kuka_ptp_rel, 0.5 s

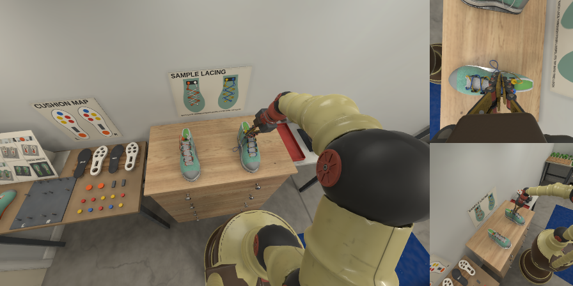R joints 19 -24 56 92 26 48 -133, 512 -64 1095, 27 25 -93, 95 9 30, 2. Torso joints 248. Camera 43 187 1729, 57 -9 -82, -16 -99 0

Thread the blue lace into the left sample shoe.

PTP_REL {A1 1.21, A2 0.82, A3 0.10, A4 -0.75, A5 0.18, A6 0.29, A7 -1.30}
GRIP(0.1)
